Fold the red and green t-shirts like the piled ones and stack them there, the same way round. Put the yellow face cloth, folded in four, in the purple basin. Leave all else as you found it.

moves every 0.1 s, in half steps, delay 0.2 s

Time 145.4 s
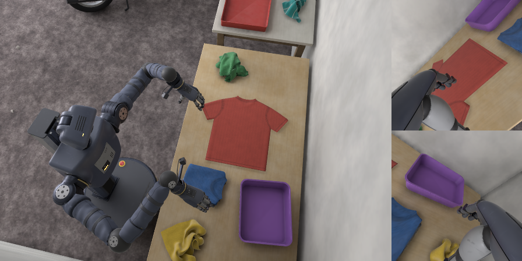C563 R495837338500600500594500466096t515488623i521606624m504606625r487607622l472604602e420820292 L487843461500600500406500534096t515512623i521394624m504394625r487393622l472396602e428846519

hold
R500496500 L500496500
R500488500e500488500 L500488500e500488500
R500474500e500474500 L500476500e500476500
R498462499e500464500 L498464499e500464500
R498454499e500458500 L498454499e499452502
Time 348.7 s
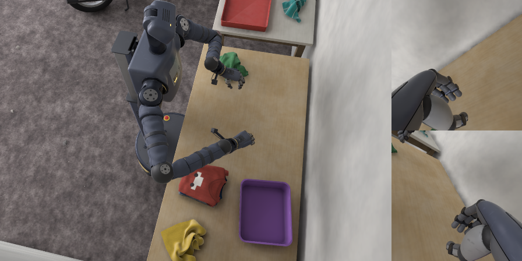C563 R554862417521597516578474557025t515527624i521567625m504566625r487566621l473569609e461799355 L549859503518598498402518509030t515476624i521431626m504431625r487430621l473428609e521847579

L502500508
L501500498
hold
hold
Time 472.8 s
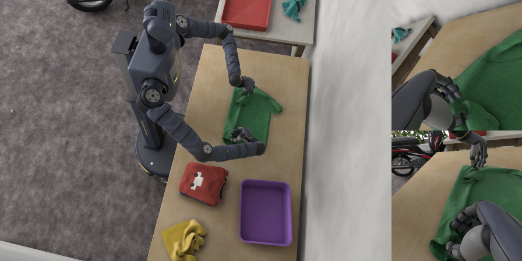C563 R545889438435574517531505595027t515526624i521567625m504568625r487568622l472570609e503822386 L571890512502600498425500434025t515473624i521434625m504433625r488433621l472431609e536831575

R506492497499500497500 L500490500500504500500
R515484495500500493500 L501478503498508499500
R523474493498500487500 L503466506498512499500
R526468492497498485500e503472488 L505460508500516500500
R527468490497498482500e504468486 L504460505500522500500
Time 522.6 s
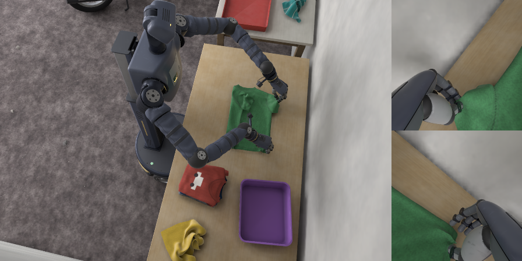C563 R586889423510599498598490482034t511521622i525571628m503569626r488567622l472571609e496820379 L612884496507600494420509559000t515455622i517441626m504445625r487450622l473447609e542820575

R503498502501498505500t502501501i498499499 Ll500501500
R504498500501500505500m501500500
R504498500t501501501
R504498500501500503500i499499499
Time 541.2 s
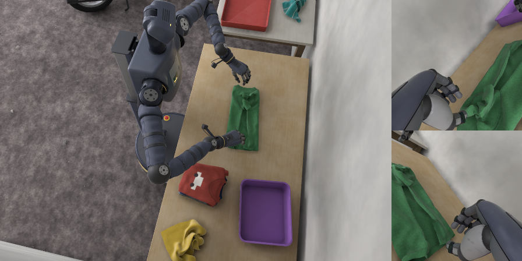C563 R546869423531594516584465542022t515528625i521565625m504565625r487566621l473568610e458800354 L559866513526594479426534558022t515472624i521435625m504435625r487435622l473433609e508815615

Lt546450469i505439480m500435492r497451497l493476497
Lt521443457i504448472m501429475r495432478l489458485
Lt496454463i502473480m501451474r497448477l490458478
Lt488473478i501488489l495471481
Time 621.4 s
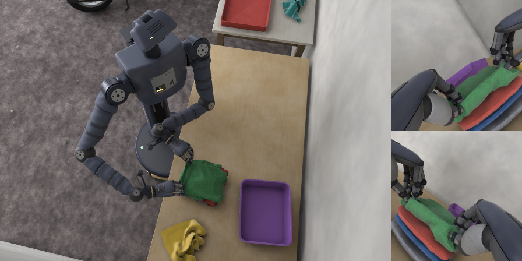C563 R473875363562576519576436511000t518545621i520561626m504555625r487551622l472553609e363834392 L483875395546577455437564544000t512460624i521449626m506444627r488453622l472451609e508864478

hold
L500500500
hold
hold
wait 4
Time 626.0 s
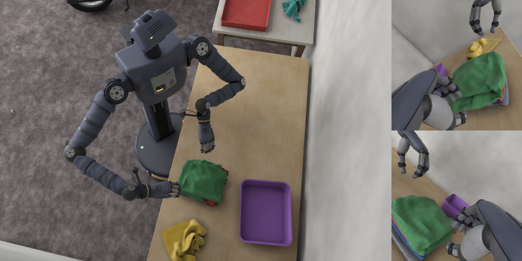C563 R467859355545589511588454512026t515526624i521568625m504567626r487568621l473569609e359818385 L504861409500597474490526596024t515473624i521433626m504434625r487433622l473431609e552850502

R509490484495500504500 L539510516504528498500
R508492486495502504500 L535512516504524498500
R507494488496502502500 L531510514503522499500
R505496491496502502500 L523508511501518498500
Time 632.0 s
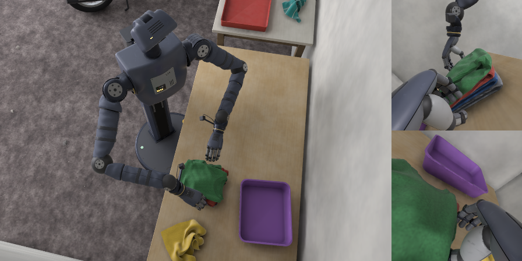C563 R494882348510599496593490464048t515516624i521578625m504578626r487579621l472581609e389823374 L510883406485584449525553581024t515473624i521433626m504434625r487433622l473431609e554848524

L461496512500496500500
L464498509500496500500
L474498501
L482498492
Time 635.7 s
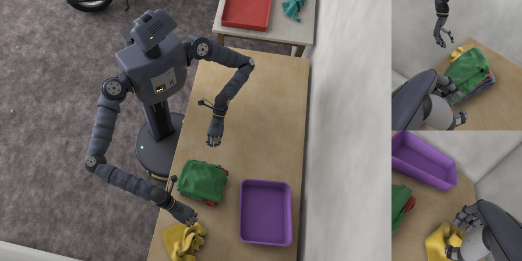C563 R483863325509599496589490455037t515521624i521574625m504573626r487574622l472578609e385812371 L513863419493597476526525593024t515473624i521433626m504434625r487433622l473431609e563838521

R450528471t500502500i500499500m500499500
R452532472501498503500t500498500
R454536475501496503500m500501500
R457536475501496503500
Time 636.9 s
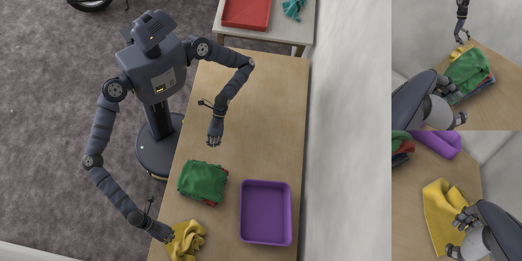C563 R457884310505600498592495461032t515523624i521570625m504570625r487571621l472573609e380819375 L513863419493597476526525593024t515473624i521433626m504434625r487433622l473431609e563838521

hold
R500500500
hold
R500504500
R500508500
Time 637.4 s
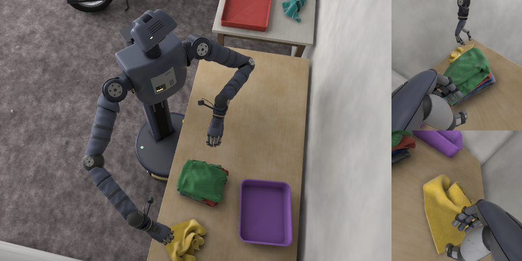C563 R456886309504600498592496461032t515523624i521570625m504570625r487571621l472573609e381820375 L513863419493597476526525593024t515473624i521433626m504434625r487433622l473431609e563838521

R503512499
R503516499
R505520499
R505524499
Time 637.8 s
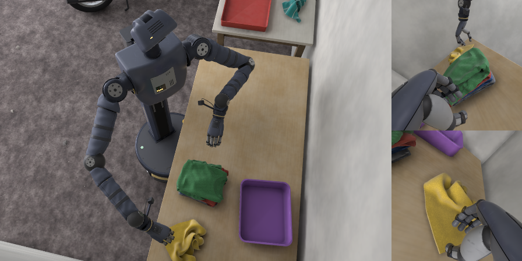C563 R456888309504600498592496461032t515523624i521570625m504570625r487571621l472573609e382821375 L513863419493597476526525593024t515473624i521433626m504434625r487433622l473431609e563838521

R503522499
R503518499
R503514499
R503510499
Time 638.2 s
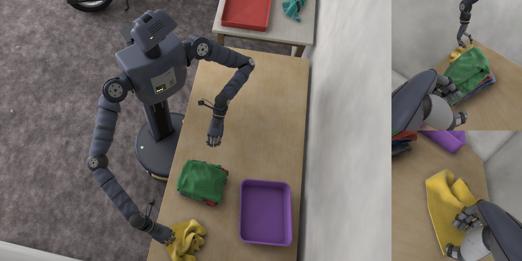C563 R457893309504600498592496461032t515523624i521570625m504570625r487571621l472573609e384823376 L513863419493597476526525593024t515473624i521433626m504434625r487433622l473431609e563838521

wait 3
R500500500
R500502500
R500504500
R500504500
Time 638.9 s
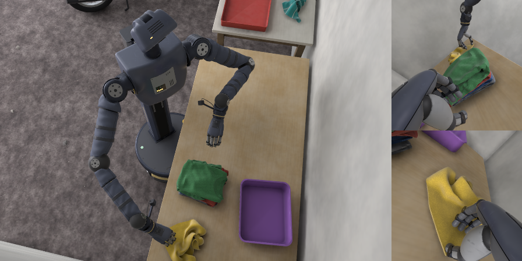C563 R457895309504600498592496461032t515523624i521570625m504570625r487571621l472573609e386824376 L513863419493597476526525593024t515473624i521433626m504434625r487433622l473431609e563838521

hold
R500504500
hold
R500504500
R500506500
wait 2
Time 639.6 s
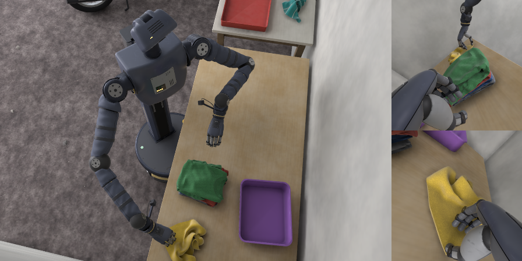C563 R458896309504600498592496461033t515523624i521570625m504570625r487571621l472573609e386825376 L513863420493597476526525593024t515473624i521433626m504434625r487433622l473431609e563838521

hold
R500506500t500505500i500496500m500496500r500495500l500495500
R503506499
Ri500495500m500495500r500495500l500495500
R503508499t500504500i500495500m500495500r500495500l500494500
R503508499t500504500i500495500r500495500l500494500
R503506499i500495500m500495500r500495500l500494500
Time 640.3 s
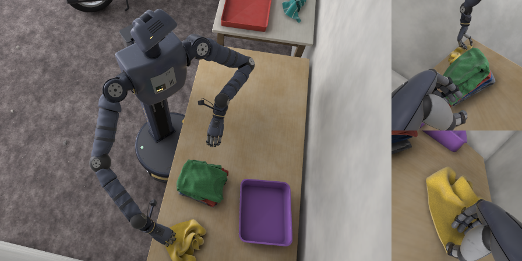C563 R458896308504600498592496461026t515526624i521567625m504566625r487566621l472568610e387825376 L513863420493597476526525593024t515473624i521433626m504434625r487433622l473431609e563838521

R503508499t500505500i500495500m500495500r500495500l500494500
R504508498i500495500m500495500r500495500l500494500
R503506499t500505500i500495500m500495500r500495500l500494500
R503506499t500505500i500494500m500495500r500495500l500494500
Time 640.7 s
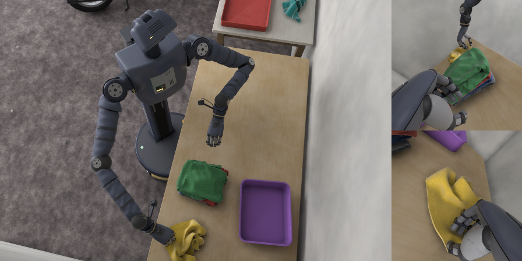C563 R459896308504600498592496461017t515529624i521561626m504560625r487560622l472560610e388825376 L513863420493597476526525593024t515473624i521433626m504434625r487433622l473431609e563838521

Rt501505500i500494500m500495500r500495500l501494500
R500508500t501506500i500494500m500495500r500495500l501494500
R500508500t501506500i500493499m500495500r500495500
Rt500507500i500493498m500495500r500495500
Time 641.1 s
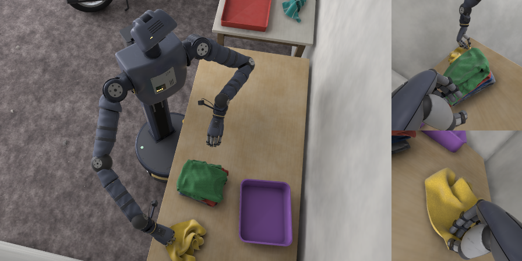C563 R459896308504600498592496461008t514533625i521556626m504555625r487555622l472554610e388825375 L513863420493597476526525593024t515473624i521433626m504434625r487433622l473431609e563838521

R500510500500498500500t500503499m500494499
Rt501512496i499492497m500496498
R497512501t503526490i498485494m501493496
Rt505538482i497480490m501490494
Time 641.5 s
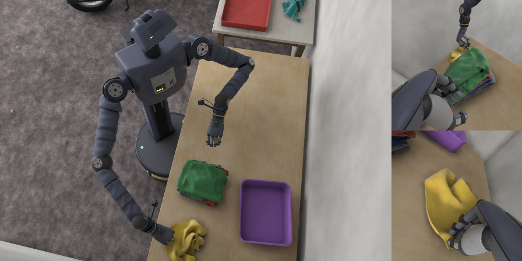C563 R460895308504600498592495461003t515534626i521551626m504551627r487548622l473549610e389825375 L513863420493597476526525593024t515473624i521433626m504434625r487433622l473431609e563838521

Rt505540480i498478489m501489494
Ri498479490
Rt505539481
Rt505538481
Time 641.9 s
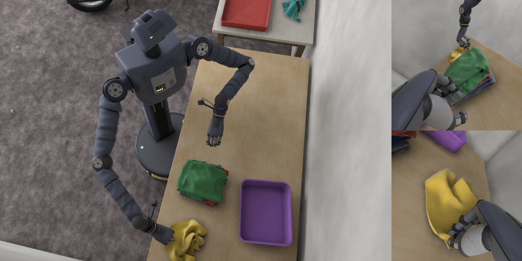C563 R460895308504600498592495462000t515536625i522550625m504551626r487548622l473549610e389825375 L513863420493597476526525593024t515473624i521433626m504434625r487433622l473431609e563838521

hold
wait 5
R500502500
R500500500
R500492500501502498500
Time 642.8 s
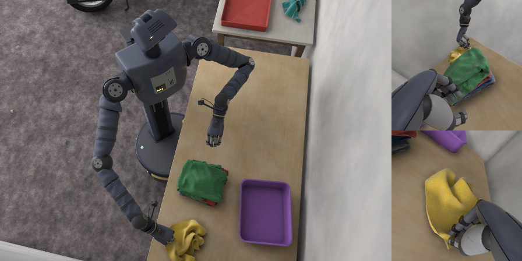C563 R460896308504600498592495462000t515537625i521549625m504552626r487548622l473549610e389825375 L513863420493597476526525593024t515473624i521433626m504434625r487433622l473431609e563838521

R500482500
R502474501
R503470499
R503470499499502497500
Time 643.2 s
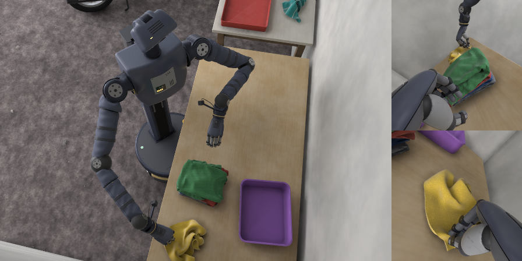C563 R460894308505600498592495461000t515537625i521549625m503552626r487548622l473549610e388824375 L513863419493597476526525593024t515473624i521433626m504434625r487433622l473431609e563838521

R504470500
R504472500
R503476499501502498500
R502482501
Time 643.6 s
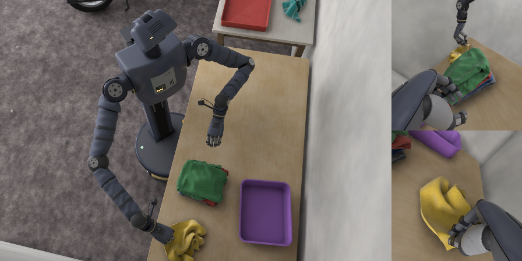C563 R461887308506600498592494460000t515537625i521549625m503552626r487548622l473549610e385822375 L513863419493597476526525593024t515473624i521433626m504434625r487433622l473431609e563838521

R500488500
hold
R500498500
hold
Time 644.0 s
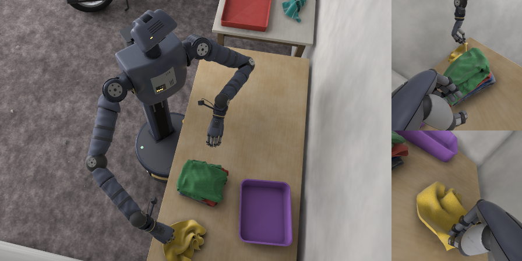C563 R461883308507600498591493459000t515537625i521549625m503552626r487548622l473549610e384820374 L513863419493597476526525593024t515473624i521433626m504434625r487433622l473431609e563838521

hold
R503490499
R508476498498500499500
R511460497497502498500
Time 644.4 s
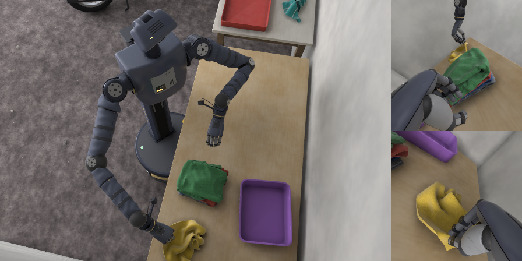C563 R461883308506600498591493459000t515537625i521549625m503552626r487548622l473549610e384820374 L513863419493597476526525593024t515473624i521433626m504434625r487433622l473431609e563838521

R514448496
R517438498498502496500
R520430498499502495500e492470493
R518426497499502495500
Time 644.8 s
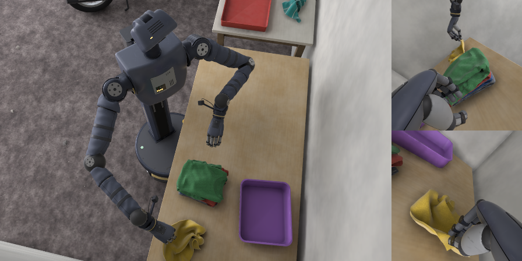C563 R464873307508600496591492459000t515537625i521549625m503552626r487547622l473549610e383817373 L513863419493597476526525593024t515473624i521433626m504434625r487433622l473431609e563838521

R518424497497502494500
R517426498497504494500
R515424497497504494500
R514424499497504494500
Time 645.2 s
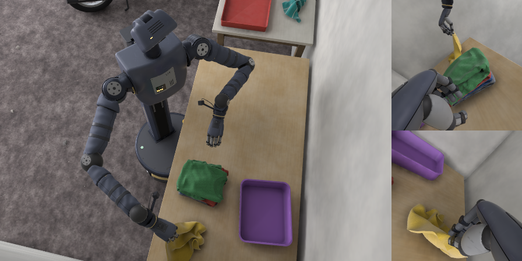C563 R468860306511599495590487458000t515537625i521549625m503552626r487548622l473549610e382812372 L513863419493597476526525593024t515473624i521433626m504434625r487433622l473431609e563838521

R513424498497504494500
R513424498497504494500
R513424498495504492500e499472495
R513424501494504490500e496472495
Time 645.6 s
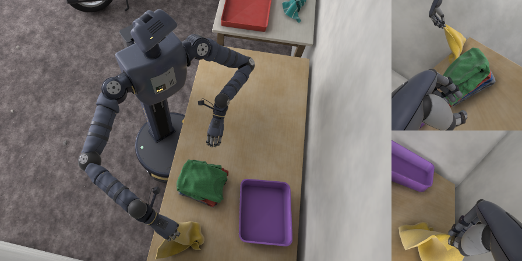C563 R471841306516598491587481455000t515537625i521549625m503552626r487547622l473549610e382807371 L513863419493597476526525593024t515473624i521433626m504434625r487433622l473431609e563838521

R512424503496506491500
R512424503496506491500
R512424503494506490500
R511424504494506490500
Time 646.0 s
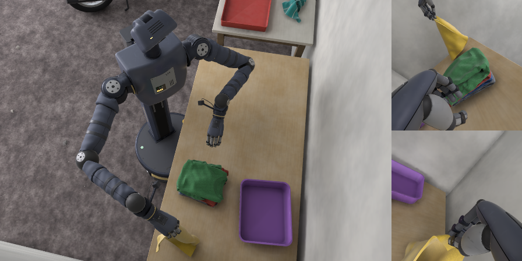C563 R474824306522597487584474452000t515537625i521549625m503552626r487547622l473549610e381801370 L513863419493597476526525593024t515473624i521433626m504434625r487433622l473431609e563838521

R509424505494506490500
R506426506493504489500
R505426508493504489500
R505428512493506489500e497474498
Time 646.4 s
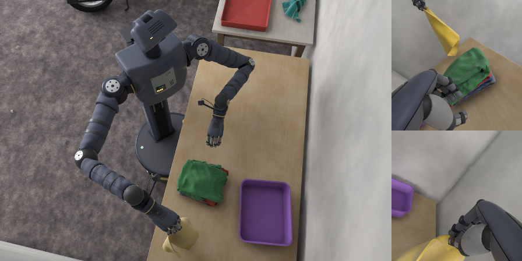C563 R477808306529594482580466450000t515537625i521549625m503552626r487547622l473549610e381797369 L513863419493597476526525593024t515473624i521433626m504434625r487433622l473431609e563838521

R505426515493506489500
R505428519493504489500
R506428525493504489500
R508428530493504489500
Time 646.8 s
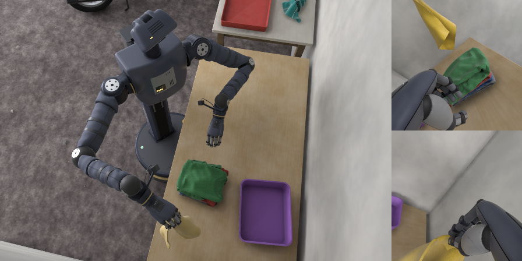C563 R478792309536590475575457450000t515537625i521549625m503552626r487547622l473549610e380792369 L513863419493597476526525593024t515473624i521433626m504434625r487433622l473431609e563838521

R509432533493504489500
R507438532493504489500
R504446528492504490500
R504458521495502492500
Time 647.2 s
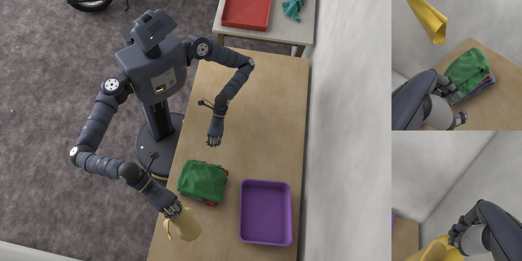C563 R480778314541586470570449450000t515537625i521549625m503552626r487547622l473549610e380789369 L513863419493597476526525593024t515473624i521433626m504434625r487433622l473431609e563838521

R503472515497500494500
R502486508
hold
hold
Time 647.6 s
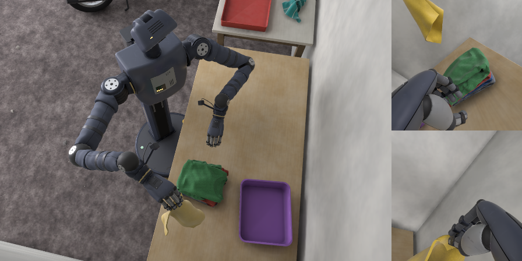C563 R481768319546582465566442451000t515537625i521549625m503552626r487547622l473549610e379787369 L513863419493597476526525593024t515473624i521433626m504434625r487433622l473431609e563838521

hold
hold
hold
hold
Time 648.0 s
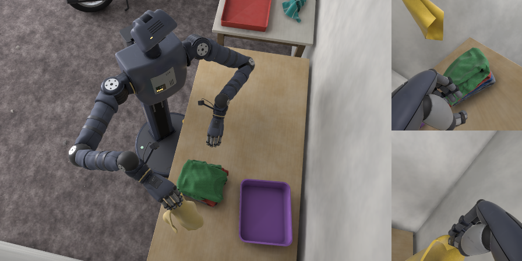C563 R481768319546582465566442451000t515537625i521549625m503552626r487547622l473549610e379787369 L513863419493597476526525593024t515473624i521433626m504434625r487433622l473431609e563838521

hold
hold
hold
hold
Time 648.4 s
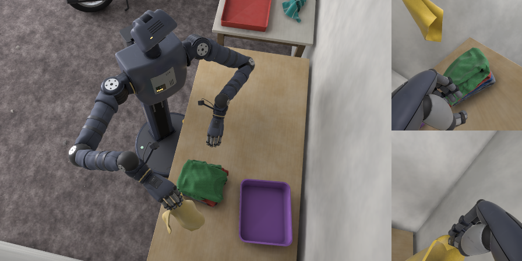C563 R481768319546582466566442451000t515537625i521549625m503552626r487547622l473549610e379787369 L513863419493597476526525593024t515473624i521433626m504434625r487433622l473431609e563838521

hold
hold
hold
hold
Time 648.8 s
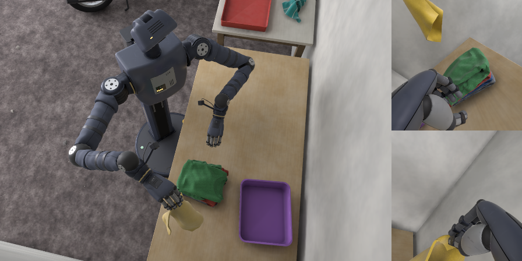C563 R481768319546582466566442451000t515537625i521549625m503552626r487547622l473549610e379787369 L513863419493597476526525593024t515473624i521433626m504434625r487433622l473431609e563838521

hold
hold
hold
hold
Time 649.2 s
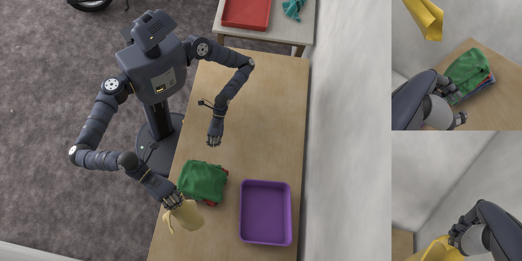C563 R481768319546582466566442451000t515537625i521549625m503552626r487547622l473549610e379787369 L513863419493597476526525593024t515473624i521433626m504434625r487433622l473431609e563838521

hold
hold
hold
hold
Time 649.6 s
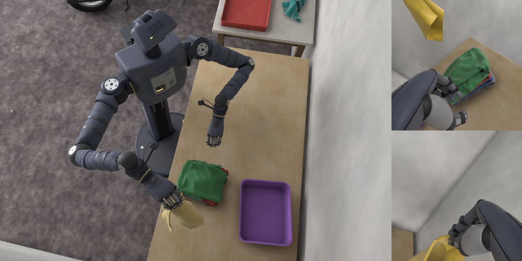C563 R481768319546582466566442451000t515537625i521549625m503552626r487547622l473549610e379787369 L513863419493597476526525593024t515473624i521433626m504434625r487433622l473431609e563838521

hold
hold
hold
hold
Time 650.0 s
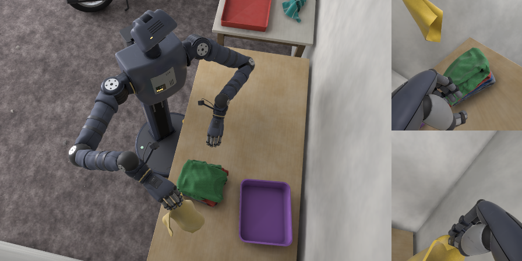C563 R481768319546582466566442451000t515537625i521549625m503552626r487547622l473549610e379787369 L513863419493597476526525593024t515473624i521433626m504434625r487433622l473431609e563838521

hold
hold
hold
hold
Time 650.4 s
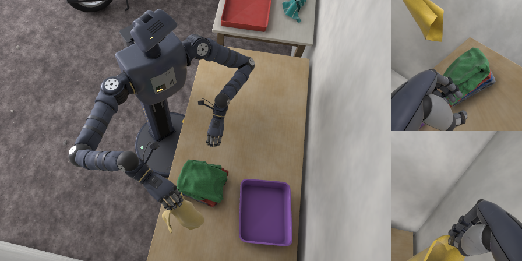C563 R481768319546582466566442451000t515537625i521549625m503552626r487547622l473549610e379787369 L513863419493597476526525593024t515473624i521433626m504434625r487433622l473431609e563838521

hold
hold
hold
hold
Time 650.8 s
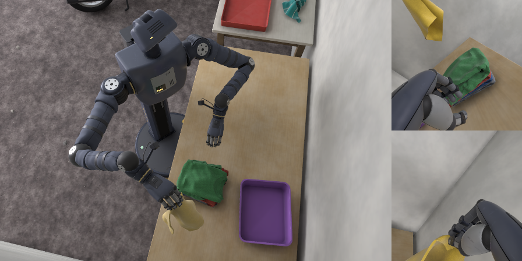C563 R481768319546582466566442451000t515537625i521549625m503552626r487547622l473549610e379787369 L513863419493597476526525593024t515473624i521433626m504434625r487433622l473431609e563838521

hold
hold
hold
hold
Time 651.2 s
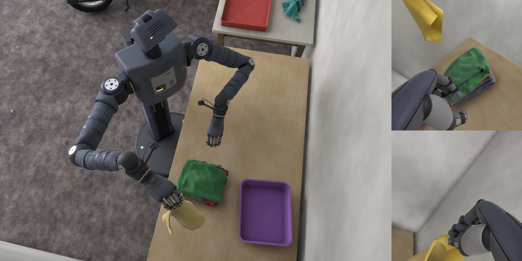C563 R481768319546582466566442451000t515537625i521549625m503552626r487547622l473549610e379787369 L513863419493597476526525593024t515473624i521433626m504434625r487433622l473431609e563838521

hold
hold
hold
hold
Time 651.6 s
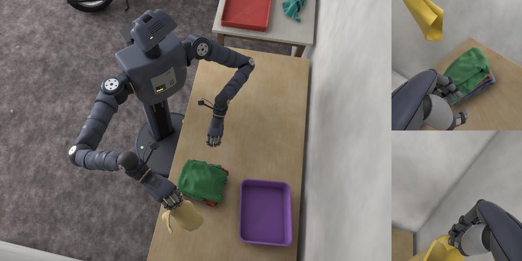C563 R481768319546582466566442451000t515537625i521549625m503552626r487547622l473549610e379787369 L513863419493597476526525593024t515473624i521433626m504434625r487433622l473431609e563838521

hold
hold
hold
hold
